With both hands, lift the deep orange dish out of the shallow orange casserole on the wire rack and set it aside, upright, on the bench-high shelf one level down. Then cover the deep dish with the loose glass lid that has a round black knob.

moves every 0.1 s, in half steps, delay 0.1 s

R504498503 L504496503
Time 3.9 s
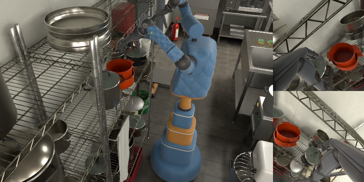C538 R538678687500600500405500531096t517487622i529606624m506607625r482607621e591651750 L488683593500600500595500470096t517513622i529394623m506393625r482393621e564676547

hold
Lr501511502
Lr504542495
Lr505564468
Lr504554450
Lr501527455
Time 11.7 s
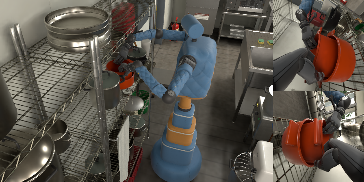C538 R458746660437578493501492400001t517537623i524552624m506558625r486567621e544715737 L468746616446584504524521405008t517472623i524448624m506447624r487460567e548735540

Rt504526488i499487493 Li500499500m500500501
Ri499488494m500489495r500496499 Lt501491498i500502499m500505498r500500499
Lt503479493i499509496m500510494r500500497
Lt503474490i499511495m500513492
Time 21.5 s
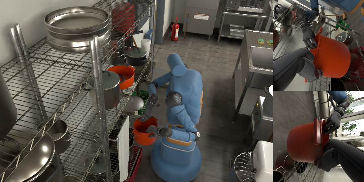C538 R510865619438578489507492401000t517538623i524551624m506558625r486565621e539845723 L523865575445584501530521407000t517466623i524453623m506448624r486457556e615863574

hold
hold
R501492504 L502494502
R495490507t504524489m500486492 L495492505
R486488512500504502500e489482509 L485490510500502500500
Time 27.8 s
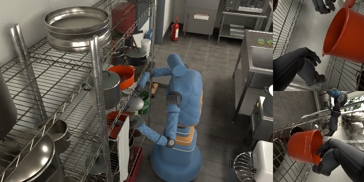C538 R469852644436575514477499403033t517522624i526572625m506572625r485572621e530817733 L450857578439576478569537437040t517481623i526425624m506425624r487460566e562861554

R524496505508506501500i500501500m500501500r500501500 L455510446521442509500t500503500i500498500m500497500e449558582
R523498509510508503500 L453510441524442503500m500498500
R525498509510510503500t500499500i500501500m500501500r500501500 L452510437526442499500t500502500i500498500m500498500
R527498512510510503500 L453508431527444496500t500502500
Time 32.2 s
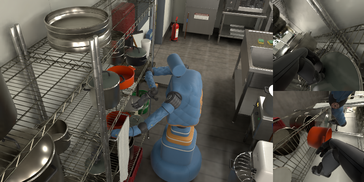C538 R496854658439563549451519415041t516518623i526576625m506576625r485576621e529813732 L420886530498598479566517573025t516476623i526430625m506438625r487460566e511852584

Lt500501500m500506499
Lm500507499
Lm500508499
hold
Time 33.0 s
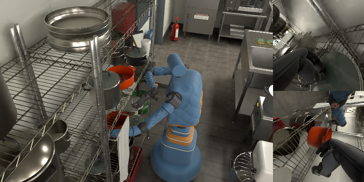C538 R496854658439563549451519415041t516518623i526576625m506576625r485576621e529813732 L420886530498598479566517573020t517474623i525432624m506443625r487460566e511852584

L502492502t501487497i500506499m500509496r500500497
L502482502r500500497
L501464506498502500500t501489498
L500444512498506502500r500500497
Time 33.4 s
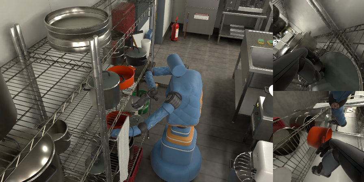C538 R496854658439563549451519415041t516518623i526576625m506576625r485576621e529813733 L420885530499598479566517573017t517472622i525433624m506443624r487460562e511852584

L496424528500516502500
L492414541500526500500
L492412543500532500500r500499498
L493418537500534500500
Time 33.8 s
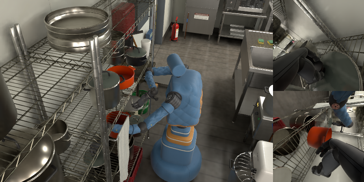C538 R496854658439563549451519415041t516518623i526576625m506576625r485576621e529813733 L418870537495597478576518563017t517472623i525433624m506444624r487460559e510852585

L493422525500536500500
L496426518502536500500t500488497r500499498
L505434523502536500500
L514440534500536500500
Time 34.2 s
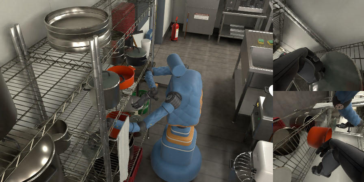C538 R496854658439563549451519415041t516518623i526576625m506576625r485576621e529813733 L416855542490598481590517540017t517472623i525433624m506444624r487458557e509848583

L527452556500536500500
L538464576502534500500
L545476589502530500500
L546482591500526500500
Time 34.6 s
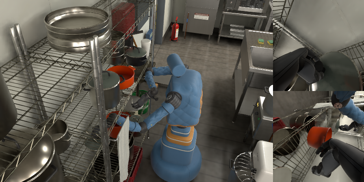C538 R496854658439563549451519415041t516518623i526576625m506576625r485576621e529813733 L422846556485597484597518515017t516472622i525433624m506444624r487458556e510849582

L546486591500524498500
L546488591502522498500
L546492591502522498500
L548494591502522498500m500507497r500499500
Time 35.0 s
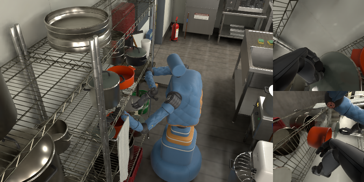C538 R496854658439563549451519415041t516518623i526576625m506576625r485576621e529813732 L432844575482597487598518497016t516472622i525433624m506444624r487458556e513857587

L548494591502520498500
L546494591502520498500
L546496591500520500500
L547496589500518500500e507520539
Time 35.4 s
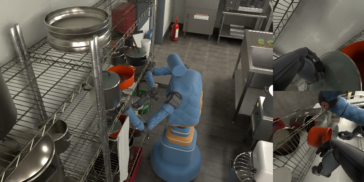C538 R496854658439563549451519415041t516518623i526576625m506576625r485576621e529813732 L441843595480597490597518481016t516472622i525433624m506444624r486457556e516862593

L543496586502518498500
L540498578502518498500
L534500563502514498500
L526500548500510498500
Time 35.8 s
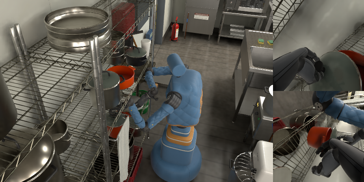C538 R496854658439563549451519415041t516518623i526576625m506576625r485576621e529813732 L450843612479597493593518468016t516472622i525433624m506444624r486457556e517866600

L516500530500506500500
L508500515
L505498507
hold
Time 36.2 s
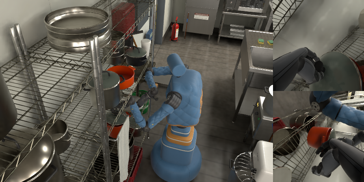C538 R496854658439563549451519415041t516518623i526576625m506576625r485576621e529813732 L453845618479598493592518465016t516472622i525433624m506444624r486457556e519868603

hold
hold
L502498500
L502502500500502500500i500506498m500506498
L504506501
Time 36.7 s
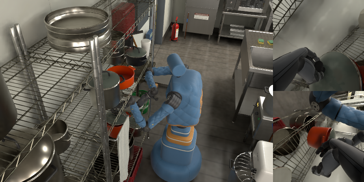C538 R496854658439563549451519415041t516518623i526576625m506576625r485576621e529813732 L453845618479598494592518465016t516472622i525433624m506444624r486457556e519868603

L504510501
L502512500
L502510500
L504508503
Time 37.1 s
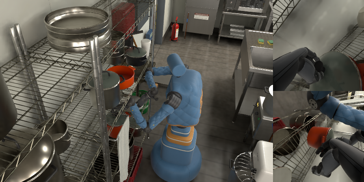C538 R496854658439563549451519415041t516518623i526576625m506576625r485576621e529813732 L453848618479598494592517464016t516471622i525434623m506444625r486457556e521870602

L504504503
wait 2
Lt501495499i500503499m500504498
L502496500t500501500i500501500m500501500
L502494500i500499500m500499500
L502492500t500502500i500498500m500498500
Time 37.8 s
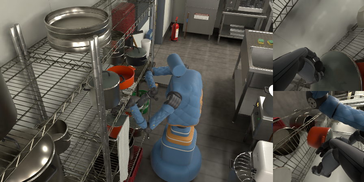C538 R496854658439563549451519415041t516518623i526576625m506576625r485576621e529813732 L453849618480598494592517464018t516472622i525433624m506443626r486457556e522871602

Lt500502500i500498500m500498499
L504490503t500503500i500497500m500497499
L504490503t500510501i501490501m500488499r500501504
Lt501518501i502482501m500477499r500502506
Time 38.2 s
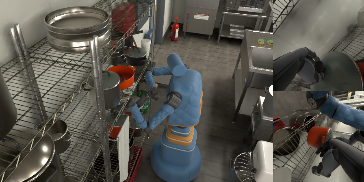C538 R496854658439563549451519415041t516518623i526576625m506576625r485576621e529813732 L453849618479598494592517464025t516475622i526429624m506439625r486457556e522871602

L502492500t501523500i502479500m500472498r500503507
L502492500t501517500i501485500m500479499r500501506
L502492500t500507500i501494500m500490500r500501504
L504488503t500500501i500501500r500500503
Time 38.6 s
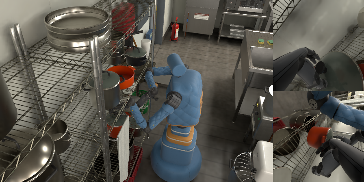C538 R496854658439563549451519415041t516518623i526576625m506576625r485576621e529813732 L453847618479598494592517464071t517497623i528408624m506411624r487460564e521870602

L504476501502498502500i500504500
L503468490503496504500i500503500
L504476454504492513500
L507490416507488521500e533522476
